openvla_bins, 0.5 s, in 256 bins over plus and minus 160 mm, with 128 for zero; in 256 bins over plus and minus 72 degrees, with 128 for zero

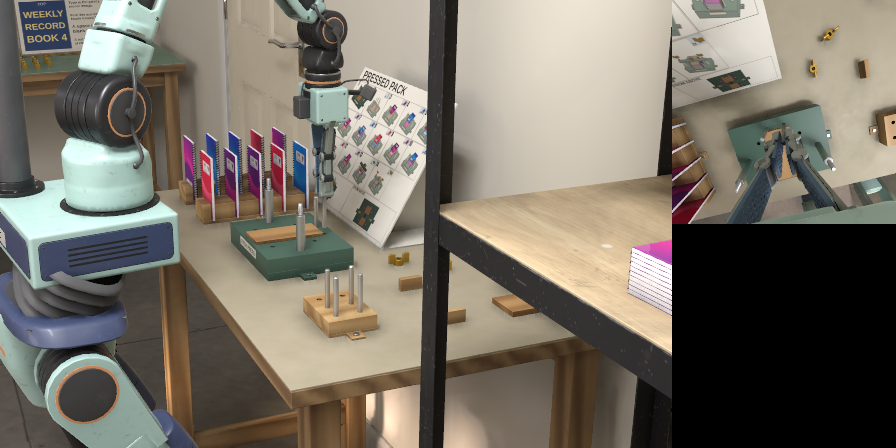R -21 -70 1879, 1 95 32, 38 29 -88, 6. Camera 662, 0 -95 -32

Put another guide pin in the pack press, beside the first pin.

127 137 132 128 128 127 0
